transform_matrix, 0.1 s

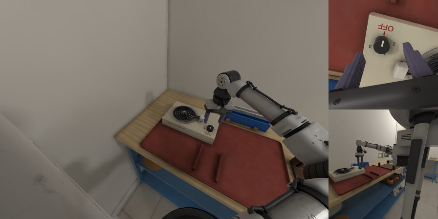R 734 40 147, 0 0 -100, -45 89 0, 62. Base. Camera 244 43 568, 67 39 -63, 50 -87 0
matrix: -0.892 -0.452 0.002 0.734 -0.452 0.892 -0.002 0.040 -0.001 -0.002 -1.000 0.147; gripper: 0.062
base: 0.000 0.000 0.000

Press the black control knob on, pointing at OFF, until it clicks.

matrix: -0.892 -0.452 0.000 0.707 -0.452 0.892 0.003 0.038 -0.001 0.002 -1.000 0.182; gripper: 0.094
